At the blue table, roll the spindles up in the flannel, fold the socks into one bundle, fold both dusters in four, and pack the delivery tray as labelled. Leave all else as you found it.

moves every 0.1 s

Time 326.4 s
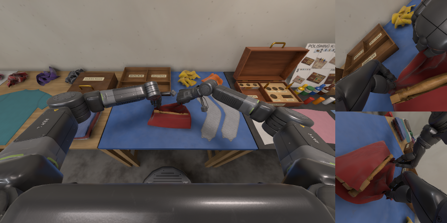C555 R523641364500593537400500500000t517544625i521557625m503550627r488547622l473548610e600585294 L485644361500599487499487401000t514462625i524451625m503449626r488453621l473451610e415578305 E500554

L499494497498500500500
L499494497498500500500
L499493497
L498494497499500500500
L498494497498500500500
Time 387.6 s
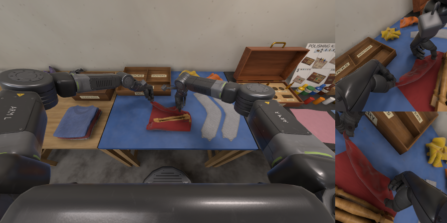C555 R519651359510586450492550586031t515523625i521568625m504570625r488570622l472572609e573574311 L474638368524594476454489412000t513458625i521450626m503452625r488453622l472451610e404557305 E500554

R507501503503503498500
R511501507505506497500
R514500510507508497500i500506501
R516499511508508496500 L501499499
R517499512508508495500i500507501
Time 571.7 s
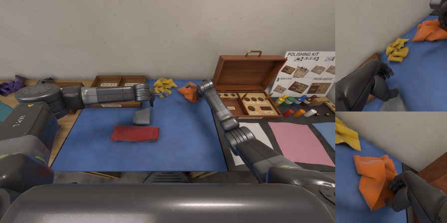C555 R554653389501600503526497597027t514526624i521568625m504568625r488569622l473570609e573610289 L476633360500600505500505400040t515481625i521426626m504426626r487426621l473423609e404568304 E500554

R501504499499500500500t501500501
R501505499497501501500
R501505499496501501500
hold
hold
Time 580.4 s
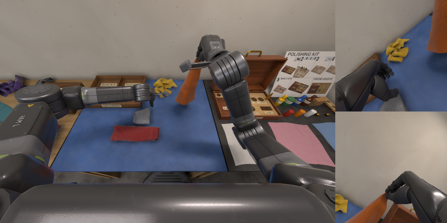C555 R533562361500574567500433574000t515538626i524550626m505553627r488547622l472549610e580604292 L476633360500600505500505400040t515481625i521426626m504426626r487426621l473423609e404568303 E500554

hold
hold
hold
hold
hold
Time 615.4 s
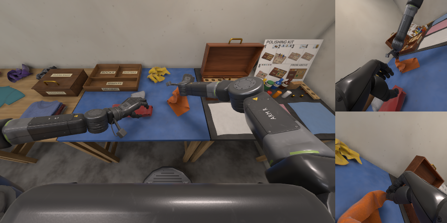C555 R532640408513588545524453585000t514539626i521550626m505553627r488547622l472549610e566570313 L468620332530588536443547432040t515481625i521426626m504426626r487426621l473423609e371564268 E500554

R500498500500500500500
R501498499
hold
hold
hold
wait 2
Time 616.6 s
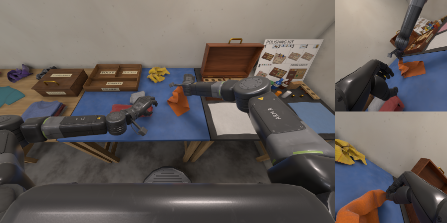C555 R532640409507589545514454588000t514539626i521550626m505553627r488547622l472548610e570569313 L480623338527585544455552428033t515476624i521430625m504428625r487428621l473425609e381576279 E500554

R500497498499490500500 L528509513505489497500t500501500i500499500e532527523
R501498498499490500500 L527510513505490498500
R501499499499491500500 L526511514504490498500
R502499499499492501500 L526512515504490498500
R501498499499492501500 L525514515505491499500
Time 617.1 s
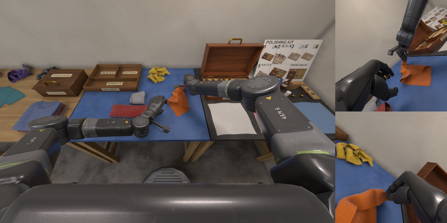C555 R532640409498590544497456590000t514539626i521550626m505553628r488547622l472548610e575568312 L495630348520580556473560425034t515477624i521429625m504429625r487429621l472426609e399591289 E500554

R501498499499493500500 L525517515505492499500e537522510
R501499499499493500500 L524519516504492499500
R500499500499493500500 L523519516504492499500
R500498500499493500500 L521518515504492499500
R501498499499493500500 L517517513504492499500
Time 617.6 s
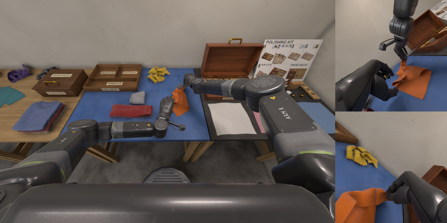C555 R532640409493591541486458590000t513539626i521550626m505553628r488547622l472548610e578567311 L505639356514576564484565426034t515477624i521429625m504429625r487429621l472426609e418602292 E500554

R501498499499493500500 L515515512504492499500
R500499499499495500500 L511512511503494500500
L509510510503496500500e521504502
R499499499500499500500 L506509509502497500500
R499498499500498500500 L505508508502497500500
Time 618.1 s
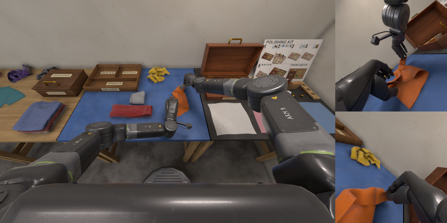C555 R532640409490591539479459589000t513539626i521550626m505554628r488547622l472548610e579567311 L512646363507572569493570429034t515477624i521429625m504429625r487429621l472426609e432607292 E500554

L504507507501497500500
R500498499500499500500 L503505505501497499500
L501502503
L500500500501499500500
hold
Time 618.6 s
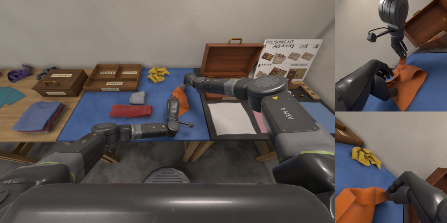C555 R532640409490591539478460589000t513539626i521550626m505554628r488547622l472548610e579567311 L513649366504571571496571429034t515477624i521429625m504429625r487429621l472426609e436608292 E500554

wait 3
L498499500
R498498499
hold
L499498499
hold
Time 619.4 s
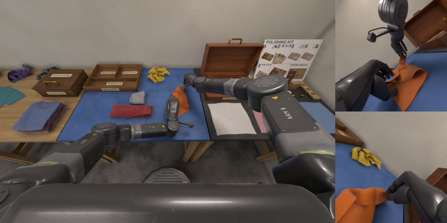C555 R532640409490591539478460589000t513539626i521550626m505554628r488547622l472548610e579566311 L512649366504571571495571429034t515477624i521429625m504429625r487429621l472426609e436608292 E500554

hold
L500498504
L501497509
L502496511
L502497510500501500500
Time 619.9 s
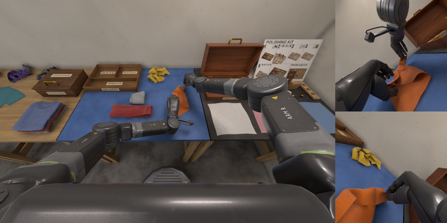C555 R532640409490591539478460589000t513539626i521550626m505554628r488547622l472548610e579566311 L513648370504571571495571429034t515477624i521429625m504429625r487429621l472426609e438607293 E500554

L501498510
L500499510
L500499509
L500499508e505495505
L499499505
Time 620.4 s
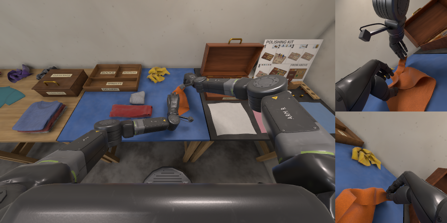C555 R532640409490591539478460589000t513539626i521550626m505554628r488547622l472548610e579566311 L513648375505571571495571430034t515477624i521429625m504429625r487429621l472426609e440606295 E500554

hold
L499499499
hold
Lt500498500i500503500m500502500r500502500l500502500
Lt500496500i500505500m500505500r500504500l500505500
L500499499500499500500t500496500i500505500r500504500
L500500499t500496500i500505500m500505500r500504500l500505500
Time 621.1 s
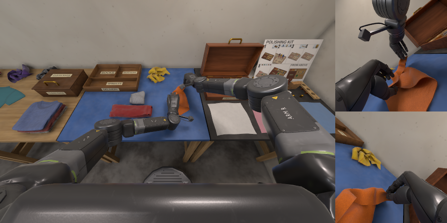C555 R532640409490591539478460589000t513539626i521550626m505554628r488547622l472548610e579566311 L513648375504571570495571429026t515474624i521433625m504433625r487433621l472431609e440605295 E500554

Lt500496500i500505500m500505500r500504500l500505500
Lt500496500i500505500m500505500r500504500l500505500
Lt500496500i500505500m500505500r500504500l500506500
L499499499t500496500i500505500m500505500r500504500l500506500
Lt500496500i500505500m500505500r500504500l500506500
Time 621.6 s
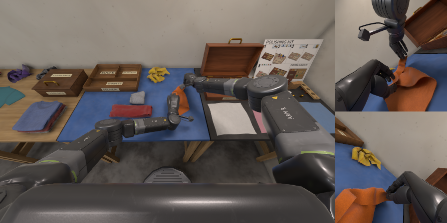C555 R532640409490591539478460589000t513539626i521550626m505554628r488547622l472548610e579566311 L513648375504571570496571429012t515468624i521441626m504441625r487439621l472439609e441605295 E500554

L499500499t500496500i500506500m500505500r500504500l500506500
Lt500496500i500506500m500505500r500504500l500506500
Lt500496500i500506500m500505500r500504500l500506500
L500499499t500496500i500506499m500505500r500504500l501506500
Lt500496500i500506499m500505500r500504500l501506500
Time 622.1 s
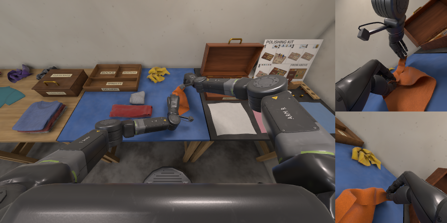C555 R532640409490591539478460589000t513539626i521550626m505554628r488547622l472548610e579566311 L513648375504571570496571429000t515463624i521448626m504447625r487444621l472447610e441606295 E500554

Lt500495500i500505499m500505500r500504500
Lt500494500m500505500r500505500
Lt500493500r500505500
Lt500492498i499504499m500503499r500505500
Lt501484494i499508497m501505497
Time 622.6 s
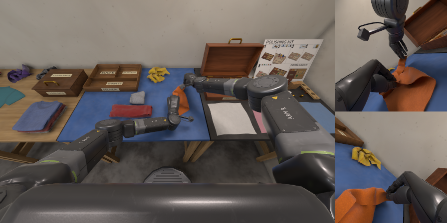C555 R532640409490591539478460589000t513539626i521550626m505554628r488547622l472548610e579566311 L513649375504571570495571429000t515462626i521450625m503451626r487452622l473451610e441606295 E500554

Lt502476491i498513495m501507496
Lt502475490i498514494m501508496
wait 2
L498498499m502507496
L496495496
L493491493
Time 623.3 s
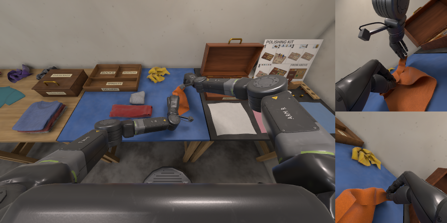C555 R532640409490591539478460589000t513539626i521550626m505554628r488547622l472548610e579566311 L513648375504571570495571429000t514460625i520451625m504452626r487453621l473451610e440605295 E500554

L491490492
L490490494
L488490495501501499500
L486489495
L485490496500502500500
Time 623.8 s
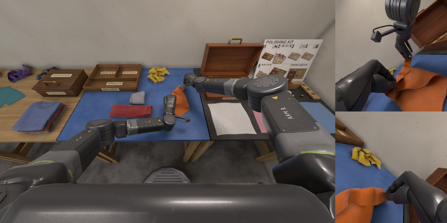C555 R532640409490591539478460589000t513539626i521550626m505554628r488547622l472548610e579566311 L507643372505570571495571430000t514460625i520451625m505452626r487453621l473451610e431605294 E500554

L483490496
L481491497500502500500e478492501
L481492498
L488494499
hold
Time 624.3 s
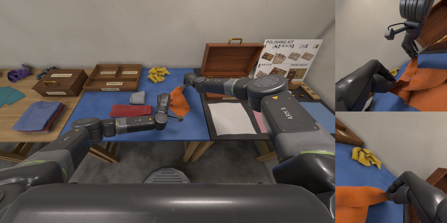C555 R532640409490591539478460589000t513539626i521550626m505554628r488547622l472548610e579566311 L499639371507571570493571430000t514460625i520451625m505452626r487453621l473451610e422602294 E500554

hold
L500499499
hold
hold
hold
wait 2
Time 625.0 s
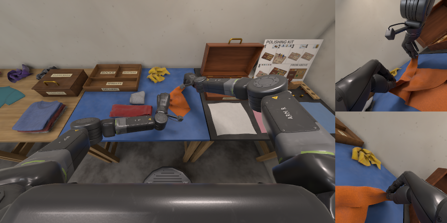C555 R532640409490591539478460589000t513539626i521550626m505554628r488547622l472548610e579566311 L499639371507571571493571430000t514460625i520451625m505452626r487453621l473451610e421602294 E500554

R507489490 L498490497498500500500
R515479482e527477494 L496480496497500500500
R520474478 L495475495496500501500
R518475477500499500500 L495476493496501501500
R516475477 L494476494496501500500e489486505
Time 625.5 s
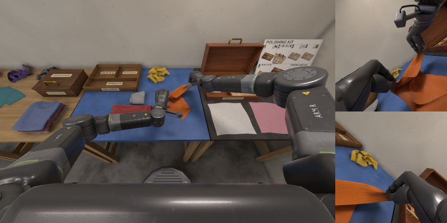C555 R540630399490591540478459588000t513539626i521550626m505554628r488547622l472548610e592557307 L497629368507575566492566426000t514460625i520451625m505452626r487453621l473451610e417598295 E500554

R513476477 L494477494496500500500e491486506
R510477476500500499500 L495477493496500501500
R507477475 L495478492496500501500
R504476475 L495476492496500501500
R502477475499501500500 L495477491495501500500
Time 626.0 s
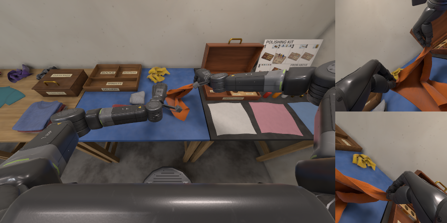C555 R544618387490591540477459588000t513539626i521550626m505554628r488547622l472548610e604546300 L495618365506580560491560421000t514460625i520451625m505452626r487453621l473451610e412591297 E500554

R502477474e516487486 L495477491495501500500e491485504
R501477473499501500500 L495478490495501501500e492484505
R501478473499501500500 L495477489495502501500
R501479473499502500500e514491485 L495478489496502501500
R501478472e517496482 L495478488496501501500
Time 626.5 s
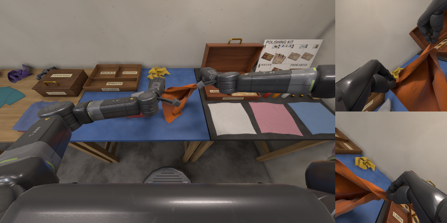C555 R545606373491592539480460590000t513539626i521550626m505554628r488547622l472548610e613540291 L492607359507585553488553416000t514460625i520451625m505451626r487453621l473451610e408584299 E500554

R501478471499501499500 L495478488495501501500
R500478470499501499500 L496477487495501500500
R500478471499501500500 L496478486495501500500
R500479470499501500500 L495478486495501501500
R500479469499501500500 L495478485496501501500e496484504
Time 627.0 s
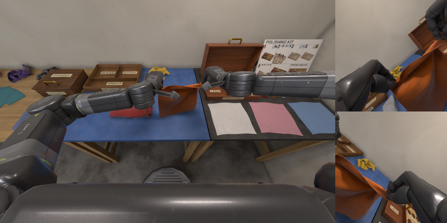C555 R546595357492592538482461590000t513539626i521550626m505554628r488547622l472548610e620536282 L490595352507589545486545412000t514460625i520451625m505451626r487453621l473451610e405578301 E500554

R500479468499501500500 L496479484496502501500
R499481470499501500500e507490485 L496480485496501501500
R499489481 L497487491497500501500
R500496494 L498495497
hold
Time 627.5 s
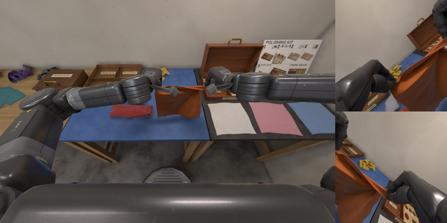C555 R546589347493593537483462591000t513539626i521550626m505554628r488547622l472548610e624533276 L489589347507591540484541410000t514460625i520451625m505451626r487453621l473451610e404572303 E500554

hold
L498499499500500500500
hold
hold
hold
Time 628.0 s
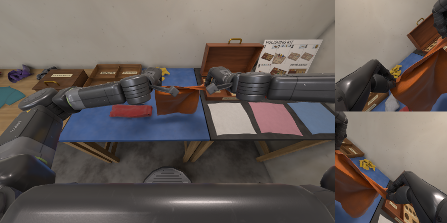C555 R546589347493593537483462591000t513539626i521550626m505554628r488547622l472548610e624533276 L489589347507591540484541410000t514460625i520451625m505451627r487453621l473451610e404572303 E500554

hold
hold
hold
hold
hold
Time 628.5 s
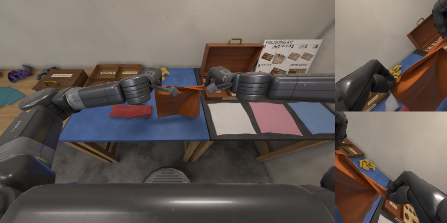C555 R546589347493593537483462591000t513539626i521550626m505554628r488547622l472548610e624533276 L489589347507591540484541410000t514460625i520451625m505451627r487453621l473451610e404572302 E500554

hold
hold
hold
hold
hold
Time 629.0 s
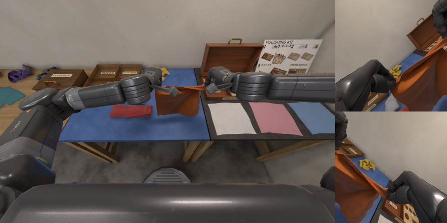C555 R546589347493593537483462591000t513539626i521550626m505554628r488547622l472548610e624533276 L489589347507591540484541410000t514460625i520451625m505451627r487453621l473451610e404572302 E500554

hold
hold
hold
hold
hold
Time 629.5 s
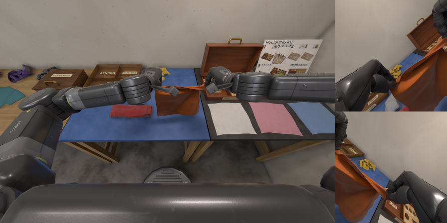C555 R546589347493593537483462591000t513539626i521550626m505554628r488547622l472548610e624533276 L489589347507591540484541410000t514460625i520451625m505451627r487453621l473451610e404572302 E500554

hold
hold
hold
hold
hold
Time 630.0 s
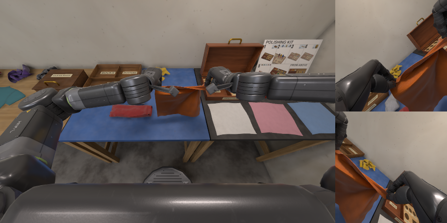C555 R546589347493593537483462591000t513539626i521550626m505554628r488547622l472548610e624533276 L489589347507591540484541410000t514460625i520451625m505451627r487453621l473451610e404572302 E500554

hold
hold
hold
hold
hold
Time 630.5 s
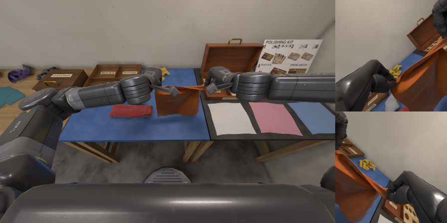C555 R546589347493593537483462591000t513539626i521550626m505554628r488547622l472548610e624533276 L489589347507591540484541410000t514460625i520451625m505451627r487453621l473451610e404572302 E500554

R499499496498506500500 L499500496500500500500
R499500493496511501500 L499501493499500500500
R498500492495513501500 L498501492
R498501492495513502500 L498501491499500500500
R498500491495513502500 L498501491499500500500
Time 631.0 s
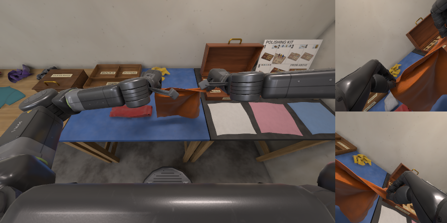C555 R546590344497595531503469595000t514539626i521550626m505554628r488547622l472548610e620531281 L489590344507592539484539409000t514460625i520451625m505451627r487453621l473451610e404573302 E500554

R499501491495513501500 L499501491499500500500
R499500492495513501500e485490513 L499501490499500500500
R499500492495513502500 L499501490498500500500
R499500491495513502500 L499501491
R499500491495513502500 L499500491499500501500
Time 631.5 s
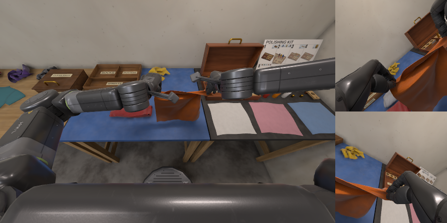C555 R546591339500598522526479594000t514539626i521550626m505554628r488547622l472548610e614527287 L489591339507593536484537408000t514460625i520451625m505451627r487453621l473451610e404574302 E500554

R499500492495513501500 L499501490499500501500
R499501492495514501500 L499501490
R499501491495513502500 L499501490499500500500
R499500491495513502500e488494508 L499500491498500500500
R499500491494513502500 L500500491
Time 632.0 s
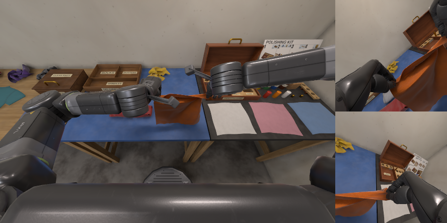C555 R545592335501599513550489586000t514539626i521551626m505554628r488547622l472548610e607525292 L489592335507594534484535408000t514460625i520451625m505451627r487453621l473451610e405575302 E500554

R499500492495512501500 L499500491499500500500
R499500495497507501500 L499500494
hold
L500499499
hold
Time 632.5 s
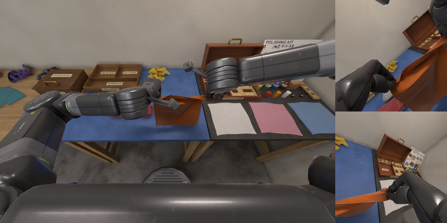C555 R545592333500600509557493582000t514539626i521551626m505554628r488547622l472548610e605524294 L489592333507594534484534407000t514460625i520451625m505451627r487453621l473451610e405575302 E500554

hold
hold
hold
hold
hold
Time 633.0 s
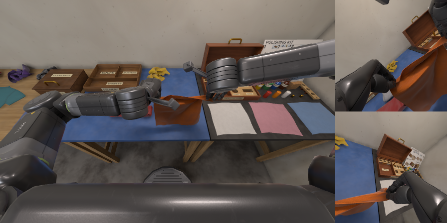C555 R545592333500600509557493582000t514539626i521551626m505554628r488547622l472548610e605524294 L489592333507594534484534407000t514460625i520451625m505451627r487453621l473451610e405575302 E500554

hold
hold
hold
hold
hold
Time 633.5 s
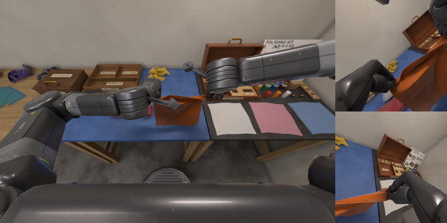C555 R545592333500600509557493582000t514539626i521551626m505554628r488547622l472548610e605524294 L489592333507594534484534407000t514460625i520451625m505451627r487453621l473451610e405575302 E500554

hold
hold
hold
hold
hold
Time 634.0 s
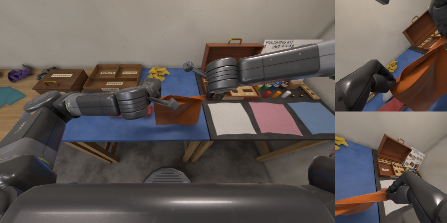C555 R545592333500600509557493582000t514539626i521551626m505554628r488547622l472548610e605524294 L489592333507594534484534407000t514460625i520451625m505451627r487453621l473451610e405575302 E500554

hold
hold
hold
hold
hold
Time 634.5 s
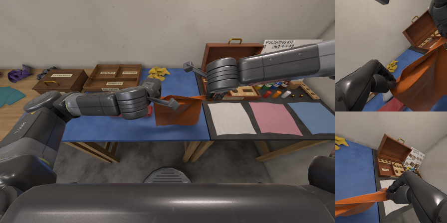C555 R545592333500600509557493582000t514539626i521551626m505554628r488547622l472548610e605524294 L489592333507594534484534407000t514460625i520451625m505451627r487453621l473451610e405575302 E500554

hold
hold
hold
hold
hold
R501504500500501500500 L499505500500500501500
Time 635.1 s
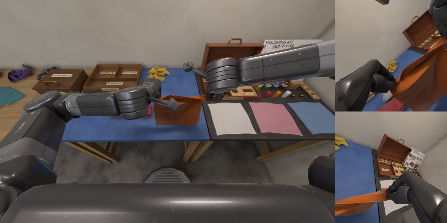C555 R545592333500600509557493582000t514539626i521551626m505554628r488547622l472548610e605524294 L489592333507594534484534407000t514460625i520451625m505451627r487453621l473451610e405575302 E500554

R501510502 L499510502e498502498
R501513504 L499512505e497503497
R501512507 L499512508e497504497
R501512511501499500500 L499513511e497505496
R500512516501498500500 L498513516e497503496
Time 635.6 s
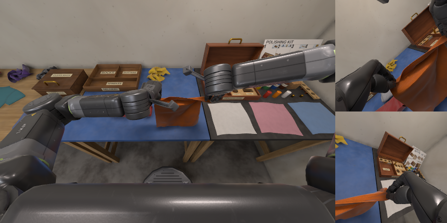C555 R546598337500600509557492582000t514539626i521551626m505554628r488547622l472548610e604528296 L489598337506594533484534407000t514460625i520451625m505451627r487453621l473451610e404577301 E500554

R500512520501498500500 L499513520
R500513523501498500500 L499513523
R500514523501498499500 L499514524
R501515523502498499500e493506507 L499515523
R501515522502498500500e494507506 L499515521
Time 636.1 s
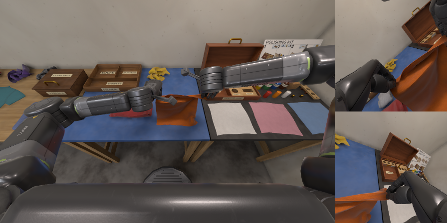C555 R546606349501599511554491584000t514539626i521551626m505554628r488547622l472548610e602532299 L489606349506594533484534407000t514460625i520451625m505451627r487453621l473451610e403579299 E500554

R500514521501498500500 L499514521
R500515521501498500500 L499515522
R500515521 L499516521
R501516521501499500500 L499516521e505503501
R501516520501499500500 L499516521e505502502
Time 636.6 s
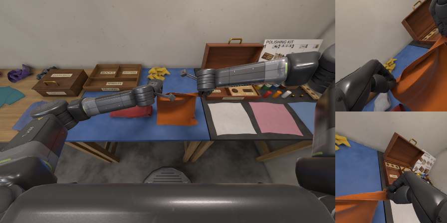C555 R546615361500599512551490585000t514539626i521551626m505554628r488547622l472548610e598538303 L489615360506594533484534407000t514460625i520451625m505451627r487453621l473451610e405582299 E500554

R501515520 L499515520e506503502
R500516520501499499500 L499516520e507505501
R500516520502499499500 L499516520e508505502
R501516519501498500500 L498517519e508505502
R501517518 L498518519e509506502
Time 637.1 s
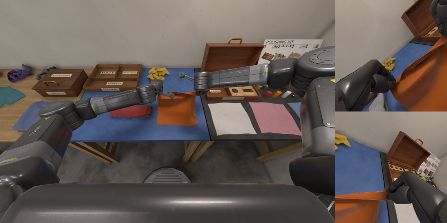C555 R546624372500599513549489586000t514539626i521551626m505554628r488547622l472548610e594544306 L489624371506594533484534407000t514460625i520451625m505451627r487453621l473451610e409584300 E500554

R501515517501499500500 L499515517e510505502
R501510511 L499510510e507503502
L499502503
hold
hold
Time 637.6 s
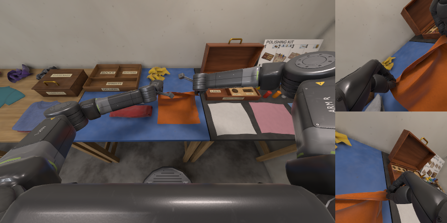C555 R546629377500599513548488587000t514539626i521551626m505554628r488547622l472548610e591547308 L488629376506594533484534407000t514460625i520451625m505451627r487453621l473451610e411585300 E500554

hold
L499499500
hold
hold
hold
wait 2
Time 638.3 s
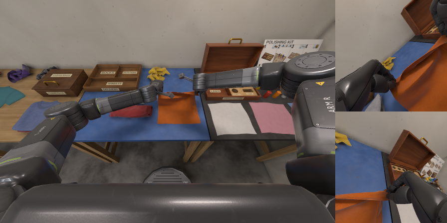C555 R546629377500599513548488587000t514539626i521551626m505554628r488547622l472548610e591547308 L489629376506594533484534407000t514460625i520451625m505451627r487453621l473451610e411585300 E500554

R501498490 L499498489502499500500
R500499480501500500500 L500498479504499500500
R500499475e508497496 L500499473505499499500
R501499474501500500500 L500500473506500499500
R500502473 L500504471507500499500
